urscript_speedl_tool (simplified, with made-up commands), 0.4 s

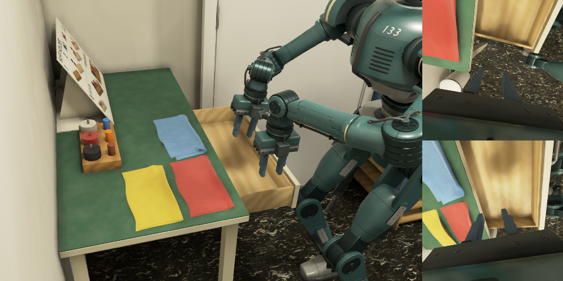R 125 717 1124, -19 98 -6, 93 20 29, 38. L 191 712 927, -4 100 -1, 96 4 29, 40. Base. Camera 1583, 2 55 83, 100 -4 0

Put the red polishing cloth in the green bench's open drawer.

right: speedl(in_tool([0.000, 0.000, 0.000, 0.00, 0.00, 0.00]), a=5)
right: rq_move(166)
left: speedl(in_tool([0.000, 0.000, 0.000, 0.00, 0.00, 0.00]), a=5)
left: rq_move(163)
set_base([0.027, 0.000, 0.000])
